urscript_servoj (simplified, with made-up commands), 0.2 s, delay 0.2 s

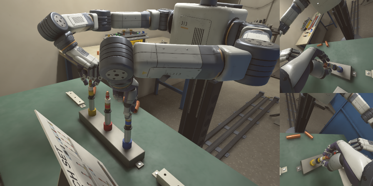R joints 88 22 -85 57 123 -98 -96, 580 -106 184, 0 0 -100, -71 71 1, 14, tips 15 32 124, 23 62 126, 6 61 125, -10 41 66, -21 40 59. L joints 90 24 -89 58 126 -99 -102, 577 126 181, 0 -1 -100, 75 66 -1, 23, tips 15 -28 124, 24 -66 125, 6 -66 125, -10 -40 66, -21 -39 60. Torso joints 694. Base. Camera 879 489 502, -60 -64 -48, -75 66 7
right: servoj([1.5350, 0.3895, -1.4821, 1.0007, 2.1503, -1.7142, -1.6841])
right: rq_move(217)
right: set_thumb([0.015, 0.032, 0.124])
right: set_index([0.023, 0.062, 0.126])
right: set_middle([0.006, 0.061, 0.125])
right: set_ring([-0.010, 0.041, 0.066])
right: set_little([-0.021, 0.040, 0.059])
left: servoj([1.5643, 0.4245, -1.5547, 1.0098, 2.1983, -1.7307, -1.7844])
left: rq_move(195)
left: set_thumb([0.015, -0.028, 0.124])
left: set_index([0.024, -0.066, 0.125])
left: set_middle([0.006, -0.066, 0.125])
left: set_ring([-0.010, -0.040, 0.066])
left: set_little([-0.021, -0.039, 0.060])
set_torso([0.694])
set_base([0.000, 0.000, 0.0000])

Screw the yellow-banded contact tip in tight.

right: servoj([1.5370, 0.3867, -1.4832, 0.9954, 2.1485, -1.7160, -1.6838])
right: rq_move(229)
right: set_thumb([0.015, 0.035, 0.124])
right: set_index([0.023, 0.056, 0.125])
right: set_middle([0.006, 0.056, 0.125])
left: rq_move(194)
left: set_middle([0.007, -0.065, 0.125])
set_base([0.000, 0.000, 0.0001])
